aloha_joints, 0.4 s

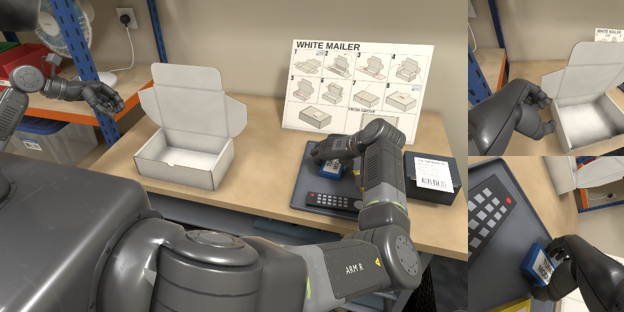R joints 49 36 -27 61 79 -68 -96, 628 -317 873, 50 -6 -87, 11 99 0, 69, tips 15 5 124, 21 89 125, 4 89 125, -13 89 122, -27 88 110. L joints 31 49 -2 101 77 -75 34, 510 302 1043, 4 -67 -74, -100 -6 0, 31, tips 15 -24 124, 21 -70 126, 4 -70 125, -13 -70 121, -28 -73 109. Torso joints 308. Base. Camera -103 -316 1470, 72 31 -62, 34 -94 -7
[0.548, 0.855, -0.029, 1.757, 1.340, -1.318, 0.591, 0.32, 0.015, -0.024, 0.124, 0.021, -0.070, 0.126, 0.004, -0.070, 0.125, -0.013, -0.070, 0.121, -0.028, -0.073, 0.109, 0.854, 0.627, -0.471, 1.064, 1.385, -1.181, -1.679, 0.72, 0.015, 0.005, 0.124, 0.021, 0.089, 0.125, 0.004, 0.089, 0.125, -0.013, 0.089, 0.122, -0.027, 0.088, 0.110, 0.308, 0.000, 0.000, 0.000]

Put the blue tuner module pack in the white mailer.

[0.548, 0.855, -0.029, 1.757, 1.341, -1.317, 0.591, 0.32, 0.015, -0.024, 0.124, 0.021, -0.069, 0.125, 0.004, -0.070, 0.125, -0.013, -0.070, 0.121, -0.028, -0.073, 0.109, 0.850, 0.625, -0.471, 1.061, 1.383, -1.175, -1.680, 0.62, 0.015, 0.011, 0.124, 0.021, 0.084, 0.125, 0.004, 0.084, 0.125, -0.013, 0.085, 0.122, -0.028, 0.086, 0.110, 0.308, 0.000, 0.000, 0.000]
